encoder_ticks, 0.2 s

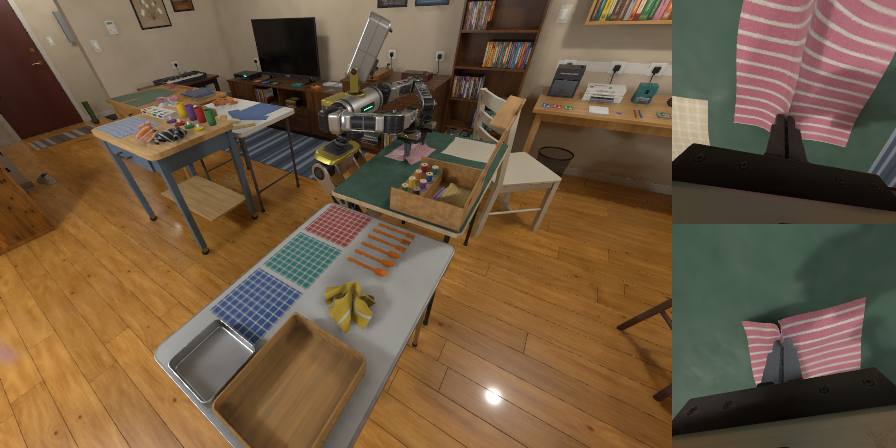R joints 93 -10 -100 96 -88 79 18, 281 127 38, 0 0 -100, -100 4 0, 2. L joints 74 84 -83 137 82 -85 -39, 287 299 38, -1 0 -100, -100 4 1, 2. Torso joints 293. Base. Camera 899 -1179 728, -52 57 -63, 78 63 -7
3109,1937,912,3145,1050,2947,2251,2,2885,3005,1106,3604,2986,1079,1599,2,293,0,0,2048

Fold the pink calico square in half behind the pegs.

3129,1941,936,3142,1072,2967,2242,2,2910,3002,1133,3601,3026,1045,1595,0,293,0,0,2048
